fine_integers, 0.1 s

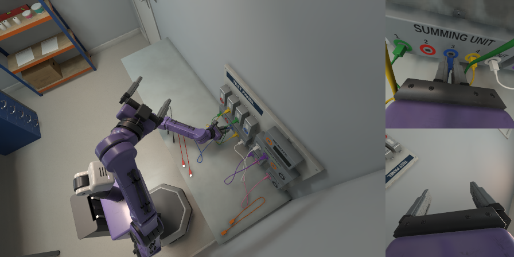R 406 61 784, 71 69 -16, -43 60 68, 94. L 731 114 102, 87 1 -49, 0 -100 0, 15. Base. Camera 388 -331 1235, 12 44 -89, 87 -48 -12
40623,6124,78424,-183,18682,10990,9400,73065,11405,10215,-27082,-26,-15827,1480,0,0,0

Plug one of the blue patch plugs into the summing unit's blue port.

40598,6149,78429,-187,18681,10992,9400,73783,11378,10297,-27083,-29,-15846,0,-2,0,0
